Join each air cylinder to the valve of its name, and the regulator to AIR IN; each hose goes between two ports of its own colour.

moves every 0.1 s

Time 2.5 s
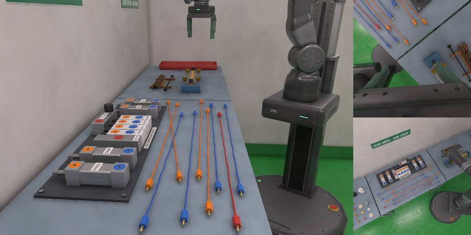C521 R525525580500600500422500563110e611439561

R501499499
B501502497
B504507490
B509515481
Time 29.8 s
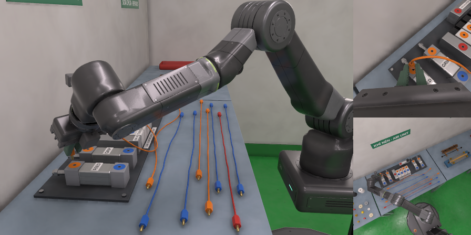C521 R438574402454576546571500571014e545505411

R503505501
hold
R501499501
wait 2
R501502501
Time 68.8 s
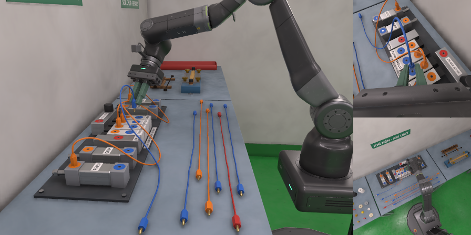C521 R464570475468576444413500550014e560482473

R503521500
R502513500
R502506500
hold
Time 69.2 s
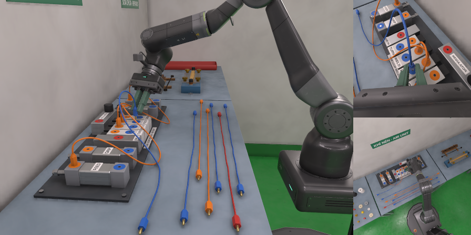C521 R465575475468576443413500549014e558483474

hold
hold
R501502499
R501506500
R501508500
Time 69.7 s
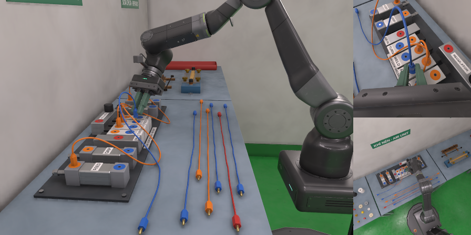C521 R465577475468576443413500549014e557484474

R501508500
hold
hold
R500502499
hold
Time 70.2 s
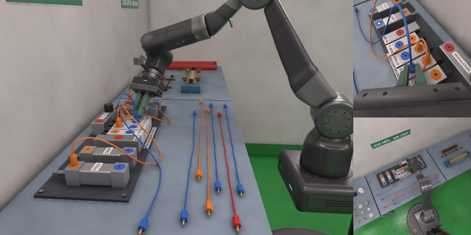C521 R465578475468576443413500549014e556485475

R501503499
R500507499
R500511499502500499500
R500514499
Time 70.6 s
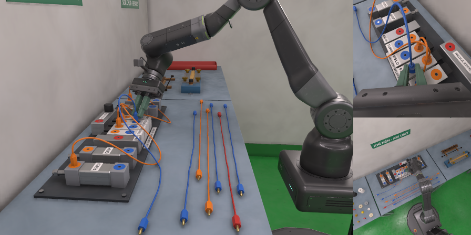C521 R465580475468576443413500549014e556485475

R500517498503501499500
R500519498503501498500
R500518498
hold
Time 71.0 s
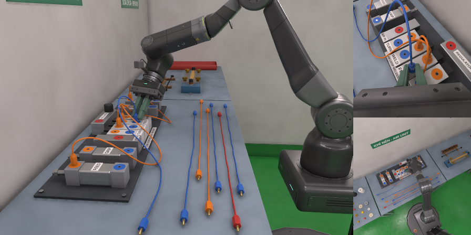C521 R465581475467576444413499550014e555485475

R500518498503500497500
hold
R500516498
R500510498501500498500
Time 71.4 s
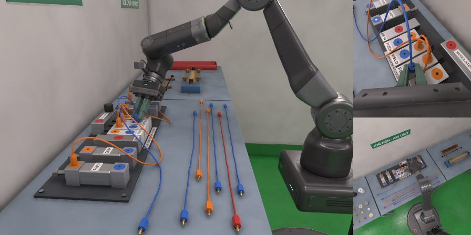C521 R465582475467576444413499550014e555485475

R500504499500500498500
R500499499500500499500
R500495499499500500500
R500494499
